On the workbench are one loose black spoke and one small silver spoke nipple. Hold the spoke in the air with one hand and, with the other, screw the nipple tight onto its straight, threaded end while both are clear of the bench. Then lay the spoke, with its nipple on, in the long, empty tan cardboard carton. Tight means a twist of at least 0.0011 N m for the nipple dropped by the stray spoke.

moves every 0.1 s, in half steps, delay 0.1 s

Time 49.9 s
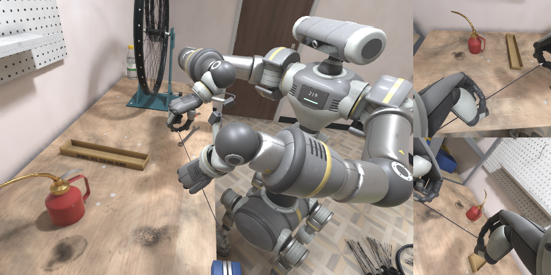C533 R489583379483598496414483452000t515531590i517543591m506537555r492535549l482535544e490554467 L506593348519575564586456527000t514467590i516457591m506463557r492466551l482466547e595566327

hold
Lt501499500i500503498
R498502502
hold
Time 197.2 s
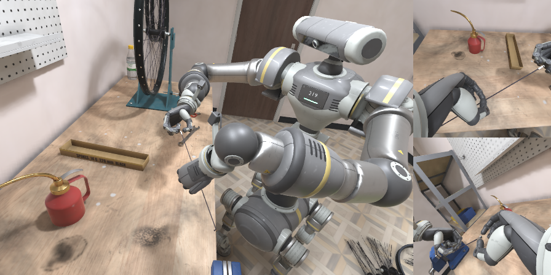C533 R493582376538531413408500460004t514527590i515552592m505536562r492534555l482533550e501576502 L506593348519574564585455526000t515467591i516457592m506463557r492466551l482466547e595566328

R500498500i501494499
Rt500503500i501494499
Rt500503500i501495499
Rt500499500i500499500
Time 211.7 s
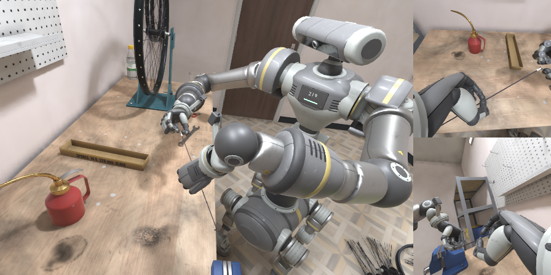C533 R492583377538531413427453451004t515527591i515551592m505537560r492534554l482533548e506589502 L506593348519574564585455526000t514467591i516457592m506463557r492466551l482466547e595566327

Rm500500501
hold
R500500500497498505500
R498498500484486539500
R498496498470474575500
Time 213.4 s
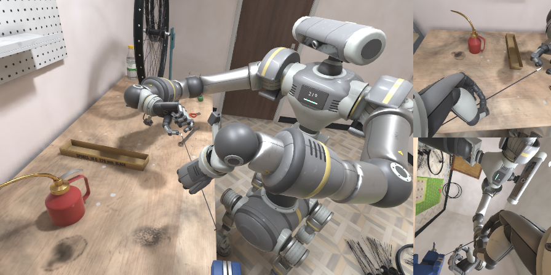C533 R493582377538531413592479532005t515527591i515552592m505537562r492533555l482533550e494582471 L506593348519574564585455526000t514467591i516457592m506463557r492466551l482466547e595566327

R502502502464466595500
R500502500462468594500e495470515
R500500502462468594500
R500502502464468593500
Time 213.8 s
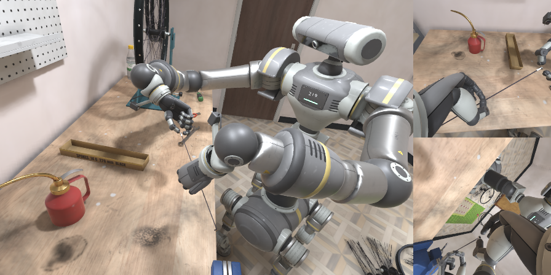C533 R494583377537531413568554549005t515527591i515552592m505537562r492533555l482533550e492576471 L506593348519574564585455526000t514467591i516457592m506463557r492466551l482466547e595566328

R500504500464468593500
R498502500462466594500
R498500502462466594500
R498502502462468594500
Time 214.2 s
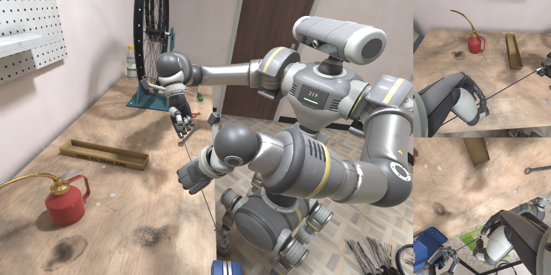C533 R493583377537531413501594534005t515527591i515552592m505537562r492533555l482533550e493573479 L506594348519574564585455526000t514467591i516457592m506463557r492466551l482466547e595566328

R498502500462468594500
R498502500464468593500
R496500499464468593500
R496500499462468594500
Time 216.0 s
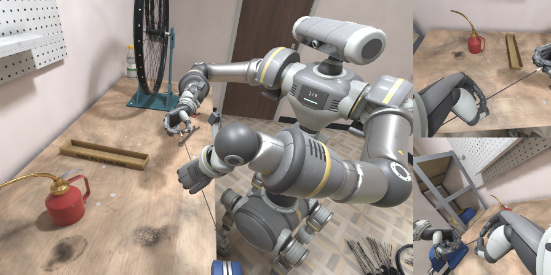C533 R493584377538530412408500461000t515531591i515546592m505537562r492533555l482533550e501576503 L506593348519574564585455526000t514467591i516457592m506463557r492466551l482466547e595566328

Rt500501498i500498498m500500499r499501499l501500499
Rm500500497r500500498l501500498
Rt500503499i500497499r500500497
R500500500504504493500m500500497l500500498
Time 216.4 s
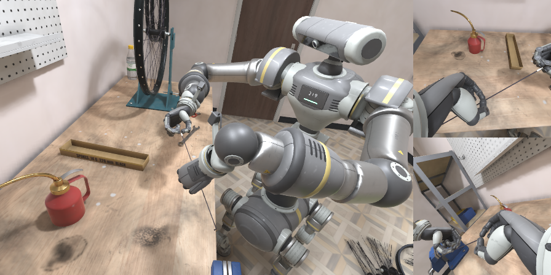C533 R493584377538530412408500460000t515531590i516545592m505537561r492534554l482533549e501576503 L506593348519574564585455526000t514467591i516457592m506463557r492466551l482466547e595566328

R500498500517516459500m500500498
R500500500530526425500m500500498r500501498
R504502501537530410500
R504502501538532406500
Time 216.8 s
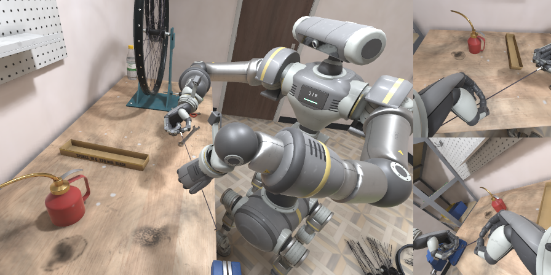C533 R492583377537530412409532473000t514531591i516545592m506537558r492534552l482533547e499574500 L506593348519574564585455526000t514467591i516457592m506463557r492466551l482466547e595566328

R504500501538532406500
R504500501538532406500
R504498501538532406500
R502498498538532406500
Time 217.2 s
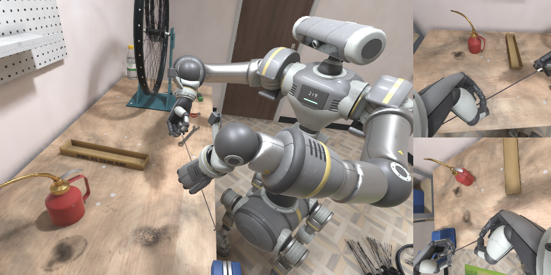C533 R493583377537531412453587511000t514531591i516545592m506537557r492534551l482533547e495573488 L506593348519574564585455526000t514467591i516457592m506463557r492466551l482466547e595566328

R502498498538532406500
R502500500538532406500e491500453
R500498500538532406500
R500498500538532406500
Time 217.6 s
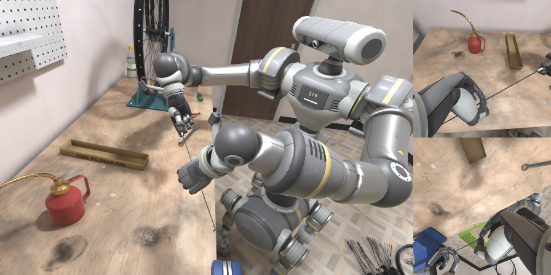C533 R494583377537531413526587542000t514531591i516545592m506537557r492534551l482533547e492574476 L506593348519574564585455526000t514467591i516457592m506463557r492466551l482466547e595566328

R500500498538532406500
R500500498538534406500
R500498498538534408500
R500498500536532407500
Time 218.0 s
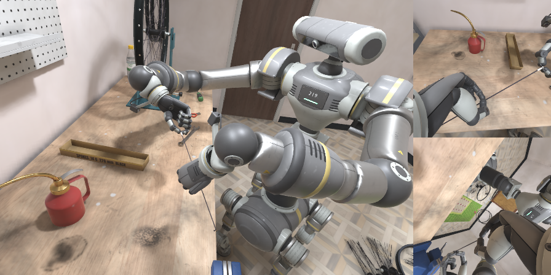C533 R493583377538532413583530547000t514531591i516545592m506537557r492534551l482533547e493577470 L506593348519574564585455526000t514467591i516457592m506463557r492466551l482466547e595566328

R498500500536532405500
R496500499538534406500
R498500500538534406500
R500500500536534405500
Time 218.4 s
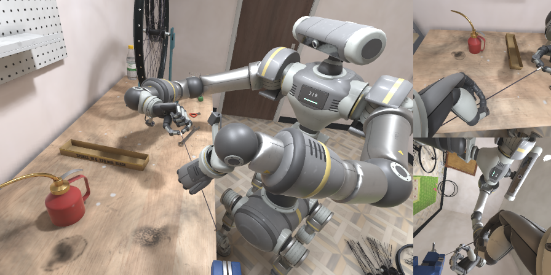C533 R493582376538532413587454521000t514531591i516545592m506537557r492534551l482533547e495584473 L506593348519574564585455526000t514467591i516457592m506463557r492466551l482466547e595566328

R498500500536532407500e520514561
R498500500536532407500
R498502500538534406500
R500502500538534406500
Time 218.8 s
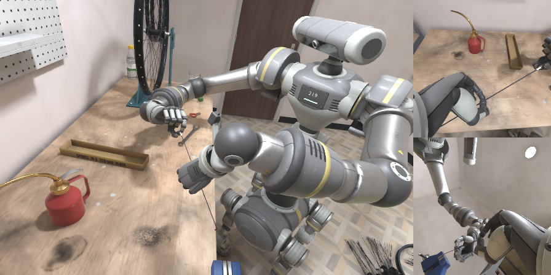C533 R493582376538531413535408482000t514531591i516545592m506537557r492534551l482533547e499588486 L506593348519574564585455526000t514467591i516457592m506463557r492466551l482466547e595566328

R498502500536534407500
R498502500536534407500
R498502500538534406500
R500504500537532414500
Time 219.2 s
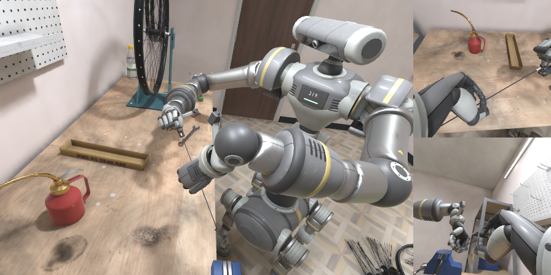C533 R492583376538530413460420455000t514531591i516545592m506537557r492534551l482533547e504587499 L506593348519574564585455526000t514467591i516457592m506463557r492466551l482466547e595566328

R500504502521520447500
hold
hold
hold
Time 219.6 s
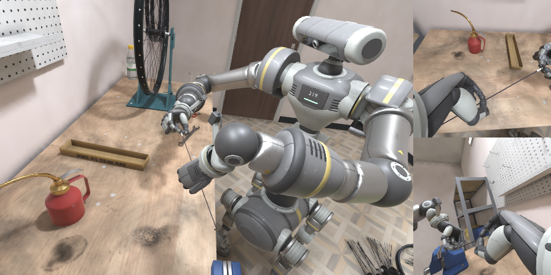C533 R493583377538530412426453452000t514531591i516545592m506537557r492534551l482533547e507590502 L506593348519574564585455526000t514467591i516457592m506463557r492466551l482466547e595566328

R500500500500500500500t501502499i500498499
R500500500t500501500i500499500
Rt500499500i500501500
hold
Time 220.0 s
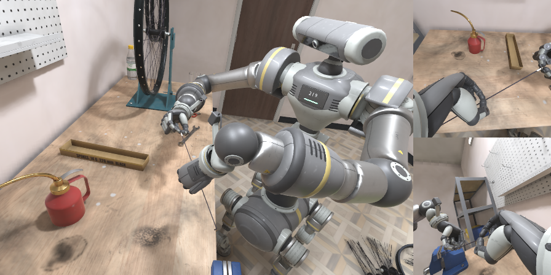C533 R492583377538530412426453452000t515531591i516545592m506537557r492534551l482533547e507590502 L506593348519574564585455526000t514467591i516457592m506463557r492466551l482466547e595566328

Rt500498500i500502500
Rt500497500i499505500m500500502r500500502l500500501
Rt500496500i499506500m500499503
Rt500498499
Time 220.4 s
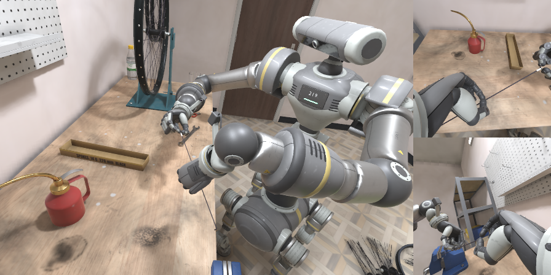C533 R492583377538530412426453452000t515529591i515547592m506537558r492534551l482533547e507590502 L506593348519574564585455526000t514467591i516457592m506463557r492466551l482466547e595566328

Rm500500502r500500502l500500501
Rm500501502l500500501
Ri500500499l500500501
Rr500500501l500500501
R500500500498498508500l500500501
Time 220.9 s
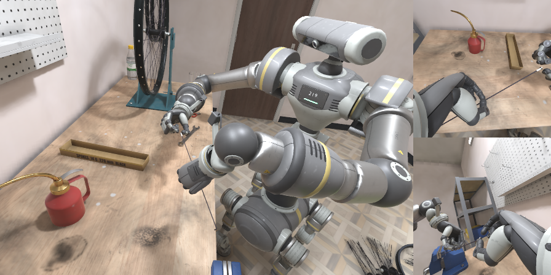C533 R492583377538530412426453452005t514527590i515552592m506537562r492534554l482533549e507590502 L506593348519574564585455526000t514467591i516457592m506463557r492466551l482466547e595566328

R500498498485486540500
R498496498470474575500
R498498500462468592500
R500500500462466594500
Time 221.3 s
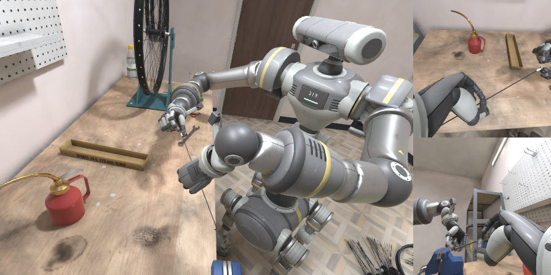C533 R492583376537531412458422455005t514527590i515552591m506537562r492534555l482533550e504586501 L506593348519574564585455526000t514467591i516457592m506463557r492466551l482466547e595566328

R504498501462466594500
R504498501464466595500
R504498501464466593500
R502498500464466593500
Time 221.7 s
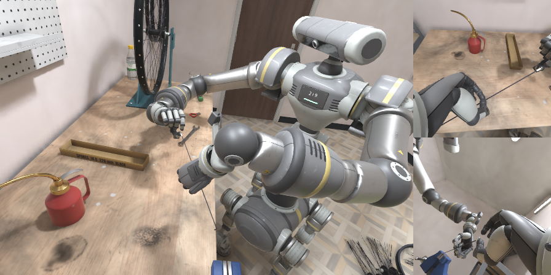C533 R492582376537531412532407481005t514527590i515552591m506537562r492534555l482533550e500587489 L506593348519574564585455526000t514467591i516457592m506463557r492466551l482466547e595566328

R504500501464466595500
R504500501464466595500
R504500501464466593500
R504500501464466593500
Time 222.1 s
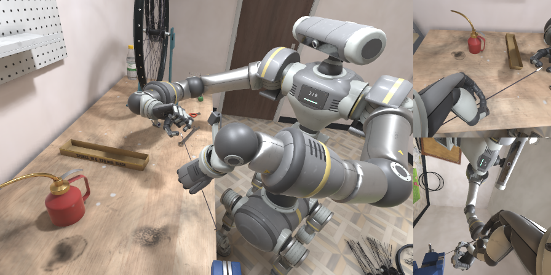C533 R493582377537531413586452520005t514527590i515552591m506537562r492534555l482533550e496584476 L506593348519574564585455526000t514467591i516457592m506463557r492466551l482466547e595566328

R502500500464466595500
R502500500462466594500
R502502502462466594500
R502502502464468595500
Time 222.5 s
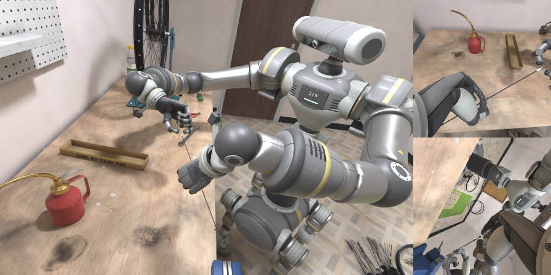C533 R494583377538531413584528546005t514527590i515552591m506537562r492534555l482533550e493578470 L506593348519574564585455526000t514467591i516457592m506463557r492466551l482466547e595566328

R500502502464468593500
R500502502462468592500
R500502500462468594500
R498502500464468595500
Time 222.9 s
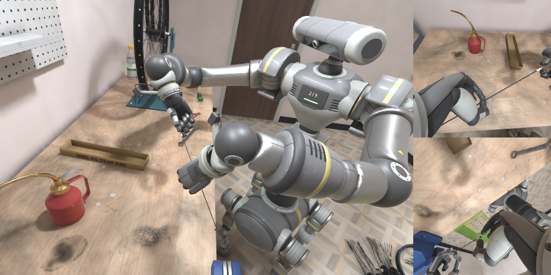C533 R494583377537531412529585543005t514527590i515552591m506537562r492534555l482533550e492574474 L506593348519574564585455526000t514467591i516457592m506463557r492466551l482466547e595566328

R498502502464466595500
R498502502462466594500e512492560
R498500500462468592500
R498502500462468592500
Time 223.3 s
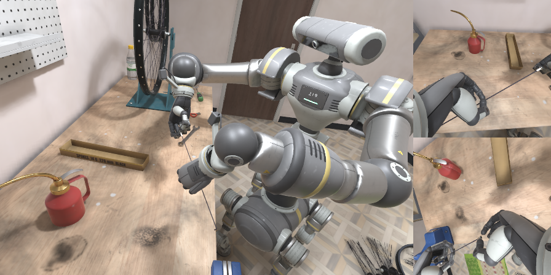C533 R493583377537531413455588512005t514527590i515552591m506537562r492534555l482533550e494572486 L506593348519574564585455526000t514467591i516457592m506463557r492466551l482466547e595566328

R496500499462468594500
R496500499462468594500
R496498499462468594500
R498498500465470587500
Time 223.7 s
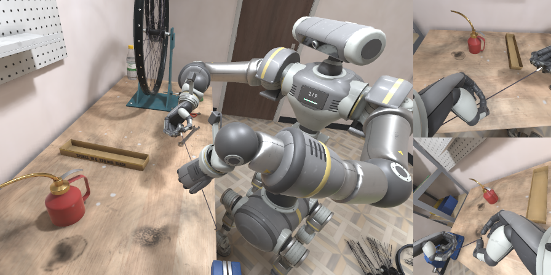C533 R493584377537531412410535474005t514527590i515552591m506537562r492534555l482533550e498573498 L506593348519574564585455526000t514467591i516457592m506463557r492466551l482466547e595566327

R500500500479480553500
R500500500
R500498498498500502500
hold
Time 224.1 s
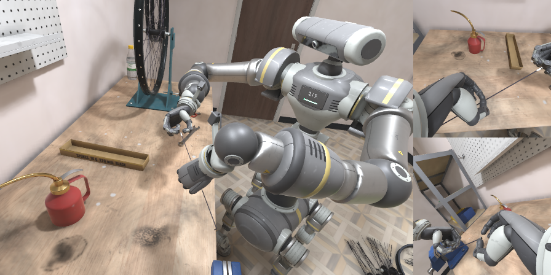C533 R493583377538531413408500461005t514527590i515552591m506537562r492534555l482533550e501575503 L506593348519574564585455526000t514467591i516457592m506463557r492466551l482466547e595566327

R498500500
hold
Rt500501500i500499500
R500502500t500504500i500495500
R500504500
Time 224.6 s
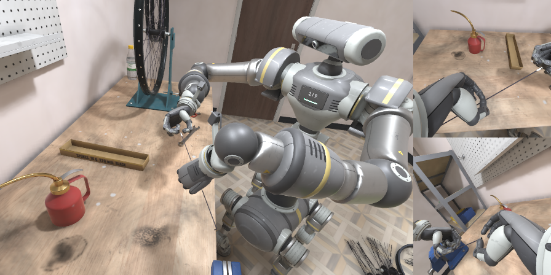C533 R493583377537531413408500461005t515527590i515552591m506537562r492534555l482533550e501576503 L506593348519574564585455526000t514467591i516457592m506463557r492466551l482466547e595566327

Rt500504500i501495500
Ri501495500
Rt500503501i501495500
Rt500499500i500499500
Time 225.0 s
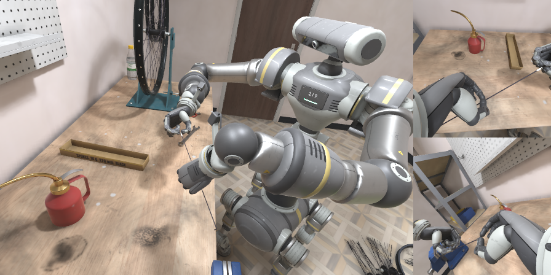C533 R493584377537531412408500461000t515531590i516546592m506537562r492534555l482533550e501576503 L506593348519574564585455526000t514467591i516457592m506463557r492466551l482466547e595566327

Rt501501498i500499498m500500499r500500499l501500499
Rm500500497r500500498l501500498
Rt500504499i500497499
R500500500501502494500t500504499m500500497r499500498l500500498
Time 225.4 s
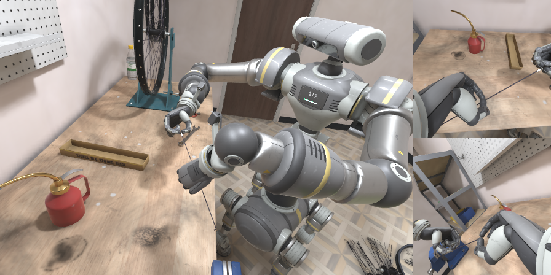C533 R493584377537531413408501461000t515530590i516545591m506537561r492534554l482533549e501576503 L506593348519574564585455526000t514467591i516457592m506463557r492466551l482466547e595566327

R500500500515514460500r499500498
R500500500530528425500
R504500499538532408500
R504502501538532406500e475486452
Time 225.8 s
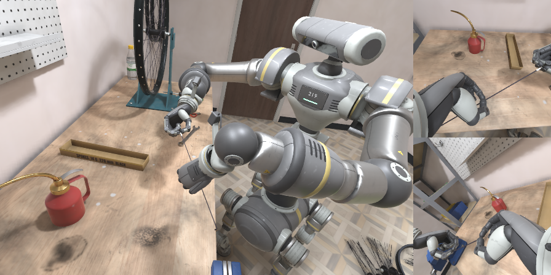C533 R492584377537530412409532473000t515531591i516545592m506537558r491534552l482533547e499574500 L506593348519574564585455526000t514467591i516457592m506463557r492466551l482466547e595566327

R504502501538532406500
R504500501538532406500
R504498499538532406500
R502498498538532406500
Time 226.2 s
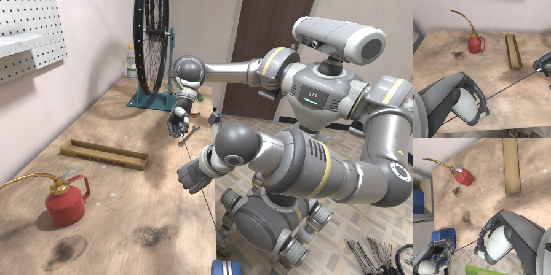C533 R493584377536531412453587511000t515531591i516545592m506537558r491534551l482533547e495573488 L506593348519574564585455526000t514467591i516457592m506463557r492466551l482466547e595566327

R502500498538532406500
R500498498538532406500
R500498498538532406500
R500498498536532405500
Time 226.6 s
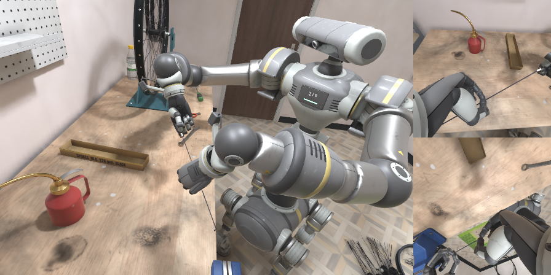C533 R494583377537532413526587542000t515531591i516545592m506537558r491534551l482533547e492574476 L506593348519574564585455526000t514467591i516457592m506463557r492466551l482466547e595566327

R500500500536534405500
R500500500538534406500e503516484
R500498498538532406500
R498498498536532407500
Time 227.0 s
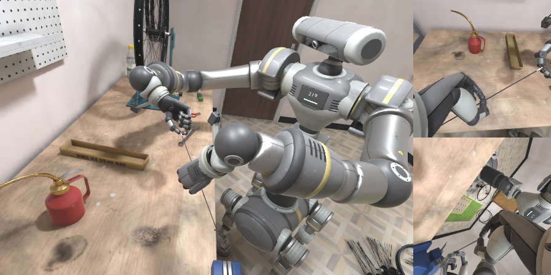C533 R493583377537532413583530547000t515531591i516545592m506537558r491534551l482533547e493577470 L506593348519574564585455526000t514467591i516457592m506463557r492466551l482466547e595566328

R498500498536534407500
R498500500538534406500
R498500500538532406500
R498500500536532405500
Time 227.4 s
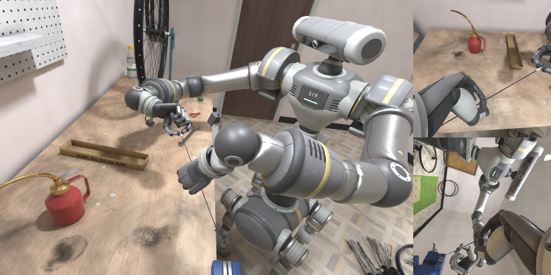C533 R493583376538532413587455521000t515531591i516545592m506537558r491534551l482533547e495584474 L506593348519574564585455526000t514467591i516457592m506463557r492466551l482466547e595566328

R498502500536534405500
R498502500536534407500
R500500500536534407500
R500502500538534406500
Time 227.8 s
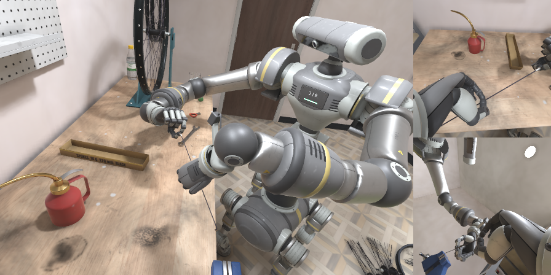C533 R492583376538531413535408482000t515531591i516545592m506537558r491534551l482533547e499588486 L506593348519574564585455526000t514467591i516457592m506463557r492466551l482466547e595566328

R498502500538532406500
R498502500536534407500
R498502500538534408500
R500504500537530414500
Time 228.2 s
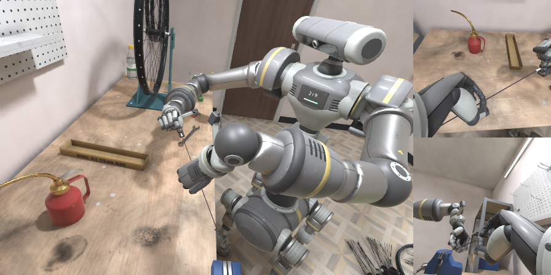C533 R492583376538530413460420455000t515531591i516545592m506537558r491534551l482533547e504587499 L506593348519574564585455526000t514467591i516457592m506463557r492466551l482466547e595566328

R500504500521520447500
R500504500508508483500
R498502500
hold
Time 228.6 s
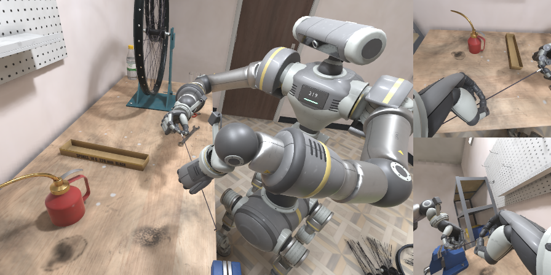C533 R493584377538531413426453452000t515531591i516545592m506537558r491534551l482533547e507590502 L506593348519574564585455526000t514467591i516457592m506463557r492466551l482466547e595566328

Rt500503499i500498499
R500500500500500500500t500501500i500499500
Rt500499500i500501500
hold
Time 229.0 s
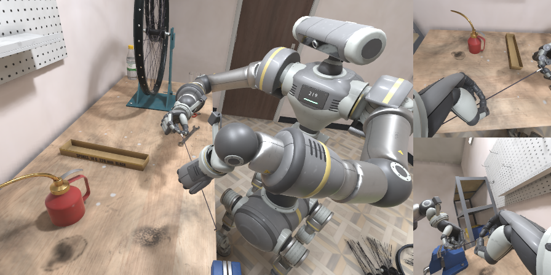C533 R493584377538531413426453452000t515531591i516545592m506537558r491534551l482533547e507590502 L506593348519574564585455526000t514467591i516457592m506463557r492466551l482466547e595566328

Rt500498500i500502500
Rt500497500i499505500m500500501r500500501l500500501
Rt500496500i499506500m500499503r500500502
Rt500498500r500499502l500499502
Rm500500503r500500502
